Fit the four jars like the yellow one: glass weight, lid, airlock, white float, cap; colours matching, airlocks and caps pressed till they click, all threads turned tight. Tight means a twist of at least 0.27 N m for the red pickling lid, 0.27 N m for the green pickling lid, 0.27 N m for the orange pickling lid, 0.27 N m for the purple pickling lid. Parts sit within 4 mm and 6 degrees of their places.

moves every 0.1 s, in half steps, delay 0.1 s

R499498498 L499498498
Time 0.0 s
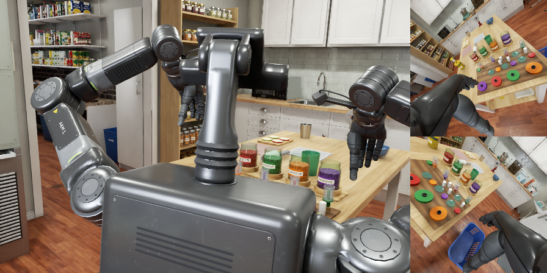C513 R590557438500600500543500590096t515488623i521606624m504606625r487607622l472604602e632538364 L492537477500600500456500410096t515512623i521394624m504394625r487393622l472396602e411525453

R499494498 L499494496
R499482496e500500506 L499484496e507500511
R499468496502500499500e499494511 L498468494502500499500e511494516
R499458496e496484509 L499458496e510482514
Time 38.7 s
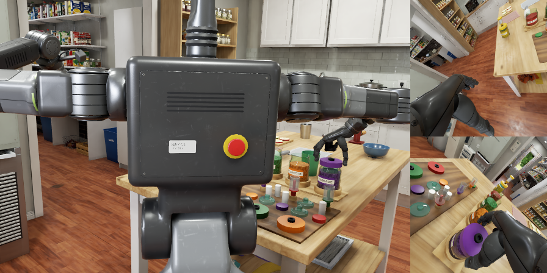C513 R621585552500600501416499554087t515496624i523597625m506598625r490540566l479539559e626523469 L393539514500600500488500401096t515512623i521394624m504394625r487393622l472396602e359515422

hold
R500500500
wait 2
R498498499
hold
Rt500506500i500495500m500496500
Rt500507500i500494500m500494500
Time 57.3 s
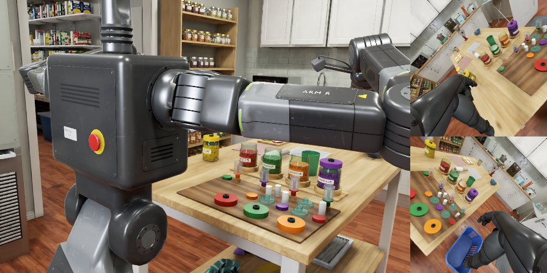C513 R590540443500600500549500587090t515494624i524600625m506600625r490541566l479539560e558516347 L459539569500600501414500449071t515512623i515396624m506456574r490460567l479461560e368515543

B498533409
B498532411
B498532411
B498532411
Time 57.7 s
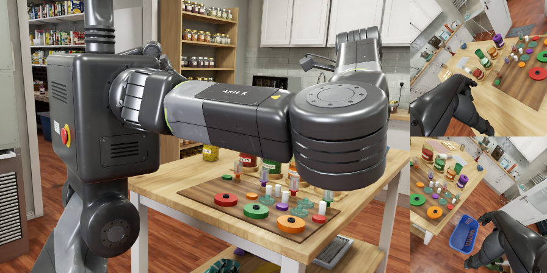C513 R579539420500600500568500574090t515494624i524600625m506600625r490541566l479539560e532516335 L480539572500600500405500469071t515512623i515396624m506456574r490460567l479461560e383515564

B498531413
B497530416
B497529419
B498529421
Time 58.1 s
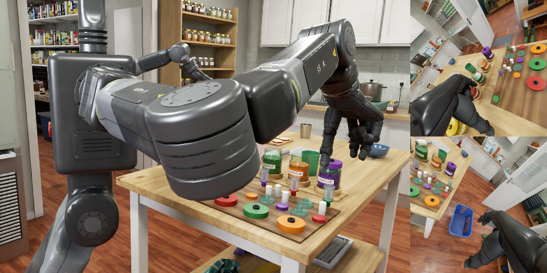C513 R563540398500600500584500555090t515494624i524600625m506600625r490541566l479539560e496516327 L505539569500600500400500494071t515512623i515396624m506456574r490460567l479461560e408515586

B498527425
B498526427
B498524431
B498523435
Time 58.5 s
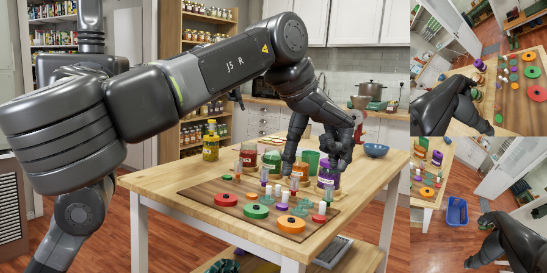C513 R542540380500600500595500533090t515494624i524600625m506600625r490541566l479539560e456516329 L527539561500600500402500518071t515512623i515396624m506456574r490460567l479461560e441515602

B498521441
B498520445
B498518450
B498516455
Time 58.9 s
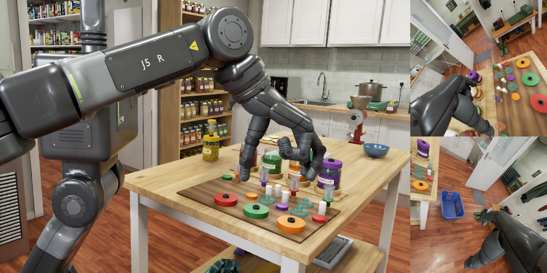C513 R527540372500600500598500518090t515494624i524600625m506600625r490541566l479539560e437516333 L540539553500600500406500533071t515512623i515396624m506457574r490460567l479461560e457515606

B498514461
B498513465
B499510471
B499508477
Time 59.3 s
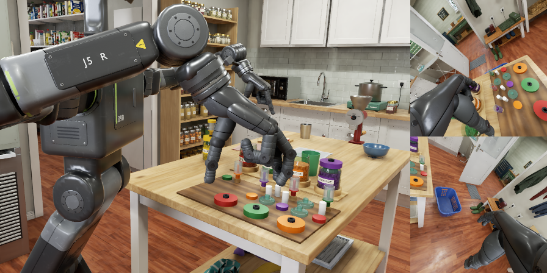C513 R514540368500600500600500506090t515494624i524600625m506600625r490541566l479539560e421516340 L549539546500600500410500544071t515512623i515396624m506456574r490460567l479461560e473515608

B499506484
B499504490
B500502495
hold
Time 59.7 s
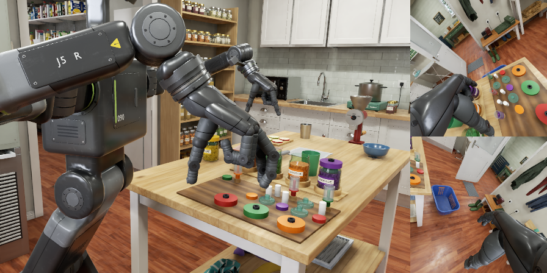C513 R509540366500600500600500501090t515494624i524600625m506600625r490541566l479539560e414516343 L552539542500600500413500549071t515512623i515396624m506456574r490460567l479461560e480515608

hold
hold
hold
hold
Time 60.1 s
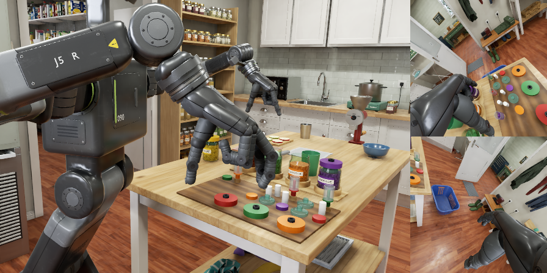C513 R509540366500600500600500501090t515494624i524600625m506600625r490541566l479539560e414516343 L553539542501600500413500549071t515512623i515396624m506457574r490460567l479461560e480515608

L516524489500498500500t500495501i500505501
L534552478500496500500t500490501i500510501
L551580467500494500500t500488501i500512500
L562594460500492500500t500487500
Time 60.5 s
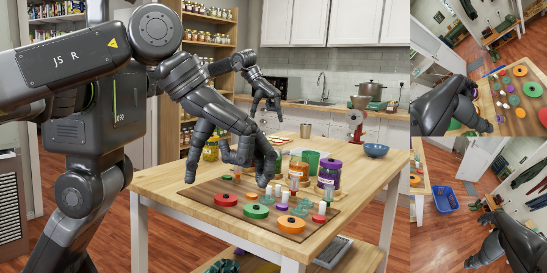C513 R508540366500600500600500501090t515494624i524600625m506600625r490541566l479539560e414516343 L557546539500600500412500547059t515505624i515405626m506457574r490460567l479461560e483516607

L565604457500492500500t500487500i500508499
L565604457500492500500t500487500i500511500
L565606457500492500500t500487500i500513500
L565604457499492498500t500488500i500513500e555540452
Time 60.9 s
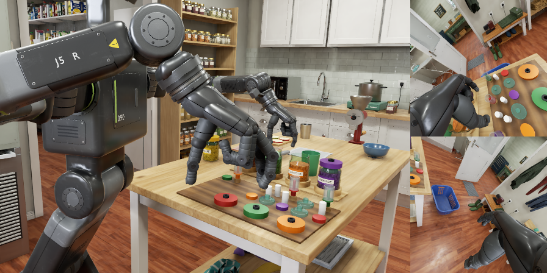C513 R509540366500600500600500501090t515494624i524600625m506600625r490541566l479539560e414516343 L570567531499600500409499542037t515489624i515417625m506457574r490460567l479461560e494522600

L565606457499492498500t500490500i500511500e556540446
L563600458499492498500t500492500i500504500e551542443
L560594461499492498500t500499500i500504500e548544439
L551582467499494498500t500498500
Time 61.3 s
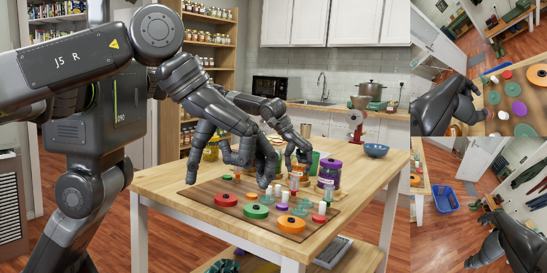C513 R509540366500600500600500501090t515494624i524600625m506600625r490541566l479539560e414516343 L585591521499600500407499537020t515477624i515428625m506457574r490460567l479461560e508532586

L534564478499496498500t500496499i500506499r500499499l500500499
L517546487t501481495i502519495m500500497r500500498l500500498
L505522496499498498500t500496499i500503499m500499500r500500499l501500500
Lt501487497i501512497m500500498r500500498l500500499
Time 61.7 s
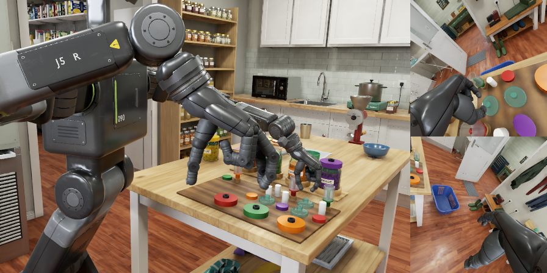C513 R509540366500600500600500501090t515494624i524600625m506600625r490541566l479539560e414517343 L590601517499600500406500535002t516466622i517442623m506456573r490460565l479461559e511538580

Lt499510503i498489503m500500502r500500501l500500501
hold
L501498502t499510502
hold
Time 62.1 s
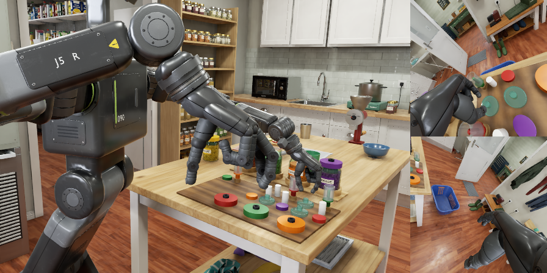C513 R509540366500600500600500501090t515494624i524600625m506600625r490541566l479539560e414517343 L590601518500600500406500535015t515475624i515432625m506456574r490460566l478461559e511538580

L498504501i500499500
L498516501
L498528501
L498532501
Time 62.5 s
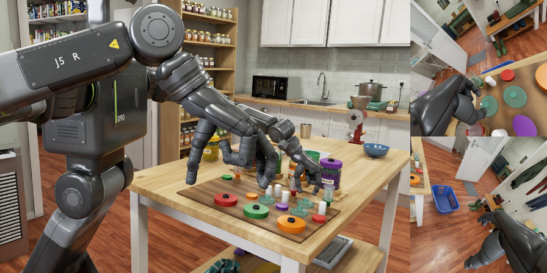C513 R509540366500600500600500501090t515494624i524600625m506600625r490541566l479539560e414517343 L590604517500600500406500535016t515475624i515431625m506456575r490460566l478461560e511538579

L498526501
L500518500
L498510501
L498504501
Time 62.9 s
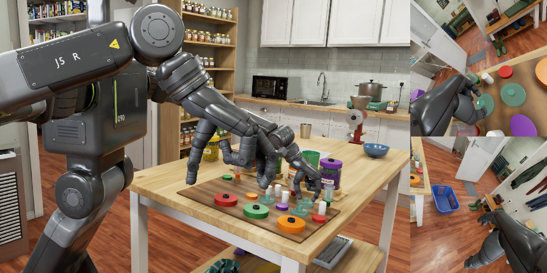C513 R509540366500600500600500501090t515494624i524600625m506600625r490541566l479539560e414517343 L590609517500600500406500535016t515475624i515431625m506456575r490460566l478461560e511541578

hold
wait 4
L497496503
hold
hold
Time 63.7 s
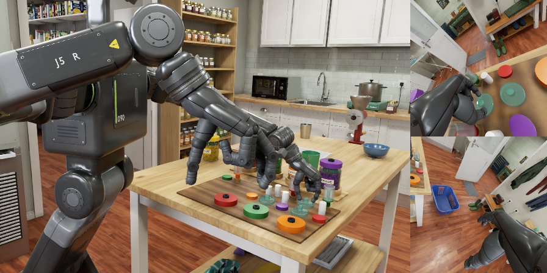C513 R509540366500600500600500501090t515494624i524600625m506600625r490541566l479539560e414517343 L590609517500600500406500535016t515475624i515431625m506456575r490460566l478461560e511541578

L499498502
hold
Lt500498500i500503500
Lt500496500i500505500
Lt500496500i500505500
Lt500496500i500505500
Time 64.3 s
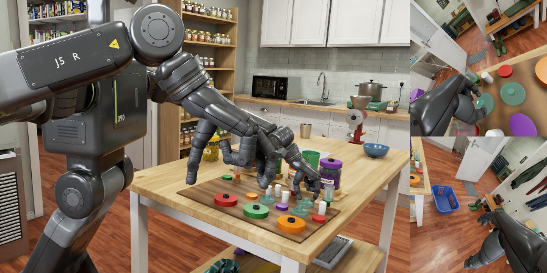C513 R509540366500600500600500501090t515494624i524600625m506600625r490541566l479539560e414517343 L590609518500600500406500535014t515474624i515433626m506456574r490460566l478461560e511541578

Lt500496500i500505500
Li500505500
Lt500497500i501506500
Lt501500500i500502499
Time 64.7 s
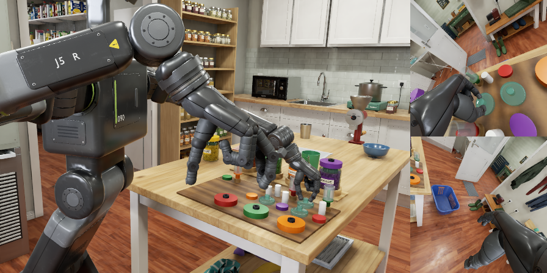C513 R509540366500600500600500501090t515494624i524600625m506600625r490541566l479539560e414517343 L590609518500600500406500535007t515469624i515439626m506456574r490460566l478461560e511541578

Lt501495499i501506498m500500499r500500499l500500499
Lt501489497i502510496m500500497r500500497l501500497
Lt501487496i502512496
Lm500500497r500500497l501499497
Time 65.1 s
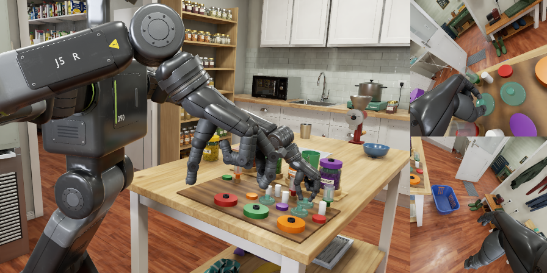C513 R509540366500600500600500501090t515494624i524600625m506600625r490541566l479539560e414517343 L590609518500600500406500535005t515469624i516441625m506456574r490460565l479461558e511541578

Lt501487496i502512496m500500497r500500497l501499497
Lm500500497r500500497
Lm500500497r500500497l500500498
L500492500m500500497r500500497l500500498
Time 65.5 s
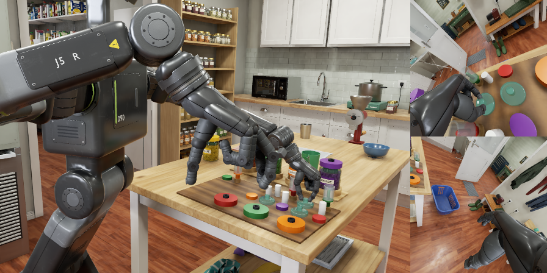C513 R509540366500600500600500501090t515494624i524600625m506600625r490541566l479539560e414517343 L590609518500600500406500535004t515468624i516441625m506456570r490460561l479460555e511541578

L498466501500498500500
L498430501m500500497r500499498l500499498
L499394502500496500500e504454515
L499374502500494500500m500500497e504446515
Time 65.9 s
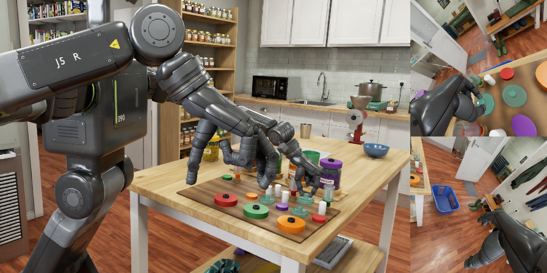C513 R509540366500600500600500501090t515494624i524600625m506600625r490541566l479539560e414517343 L590603518500600500406500534004t515468624i517441625m506456567r491460558l479460553e511539580

L501362510500492500500r499499499l500499499
L500370525500492500500
L507404562500492500500m500499499r499499499
L513444600500490500500
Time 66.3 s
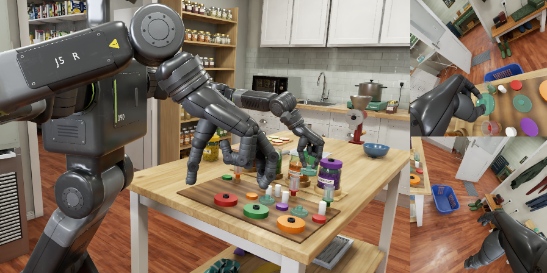C513 R509540366500600500600500501090t515494624i524600625m506600625r490541566l479539560e414516343 L590574521500600500404500528004t515468624i517441625m506456564r490459557l478458551e510527585

L518480626501490502500
L520500634500490500500t502488497r500498499
L518510636500490500500e468492534
L518512634500488500500e472490528
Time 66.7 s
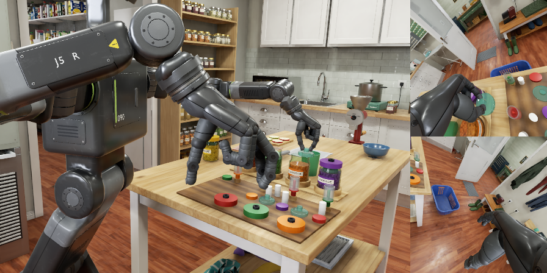C513 R509540366500600500600500501090t515494624i524600625m506600625r490541566l479539560e414516343 L594571546500600500402500521005t515468624i517441625m506455563r490458556l478458551e502525593

L515510618500490500500
L513510600500492500500
L510510574500494500500
L506516546
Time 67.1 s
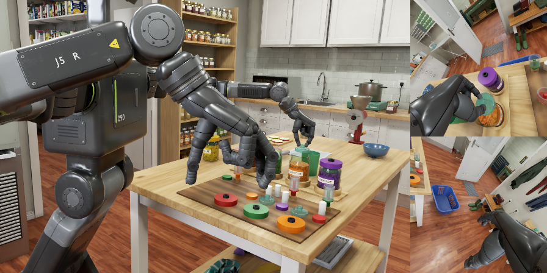C513 R509540366500600500600500501090t515494624i524600625m506600625r490541566l479539560e414516343 L598573568500600500401500515005t516468624i517441625m506455563r490457556l478458551e499524596

L503510520502498499500
L499502504
hold
hold
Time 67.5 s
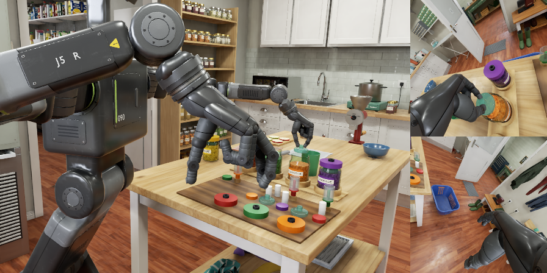C513 R509540366500600500600500501090t515494624i524600625m506600625r490541566l479539560e414516343 L599575574499600500401499513005t516468624i517441625m506455563r490457556l478458551e499525596

hold
hold
hold
L498498499
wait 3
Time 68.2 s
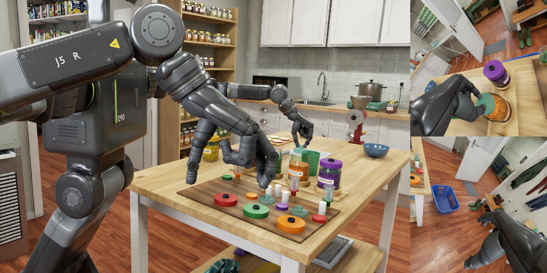C513 R509540366500600500600500501090t515494624i524600625m506600625r490541566l479539560e414516343 L598576574499600500401499513005t516468624i517441625m506455563r490457556l478458551e499525596

Re504512499 L498508501e500514500
L499520502e500516500
L499534502
L500534500
L499538498
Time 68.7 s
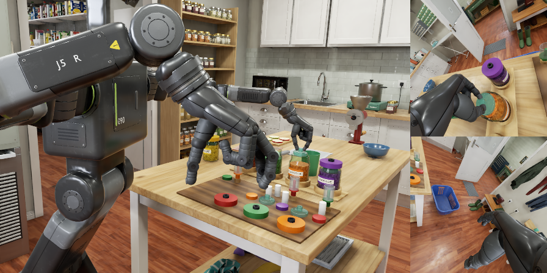C513 R509540366500600500600500501090t515494624i524600625m506600625r490541566l479539560e414518343 L598579574499600500401499513005t516468624i517441625m506455563r490457556l478458551e499527596

L499532498
L498522499
L498514499
Lt503487496i501512496
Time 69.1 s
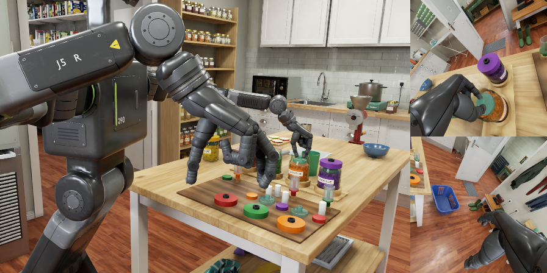C513 R509540366500600500600500501090t515494624i524600625m506600625r490541566l479539560e414518343 L598587574499600500401499513005t516468624i517441625m506455563r490457556l478458551e499530595

L498500501
hold
hold
Lt500491497i501509497
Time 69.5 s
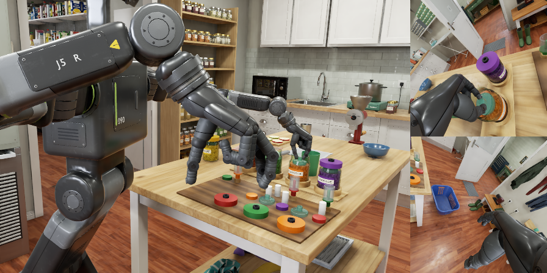C513 R509540366500600500600500501090t515494624i524600625m506600625r490541566l479539560e414518343 L598588574499600500401499513005t517468624i516441625m506455563r490457556l478458551e499530595

L500494500t500497499i500503499
Lt500501500i500499500
L498492499t500501500i500499500
L498494499t500502500i500498500
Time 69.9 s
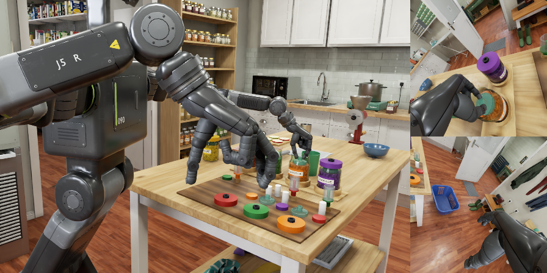C513 R509540366500600500600500501090t515494624i524600625m506600625r490541566l479539560e414518343 L599588574499600500401499513007t517469624i515439626m506455563r490457556l478458551e499530595

L498490501t500502500i500498500
L498476501t500502500
L498456499t499500500i499497500m500499503r500501502l500501501
L499448498t499500500m500502507r500502506l500502505
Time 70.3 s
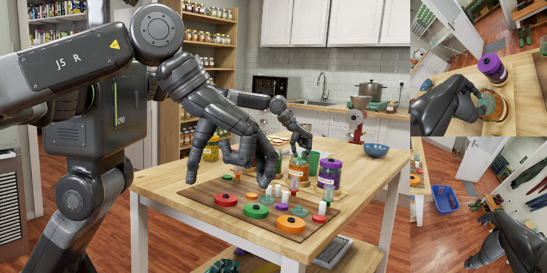C513 R509540366500600500600500501090t515494624i524600625m506600625r490541566l479539560e414518343 L598584574500600500401500513010t517471624i516437626m506455563r490457556l478458551e499529596

L499454498m500501504r500502504l500501504
L498472501t499500500m500501506r500503504l500501503
Lm500500505r500501505l501502503
Lm500500505
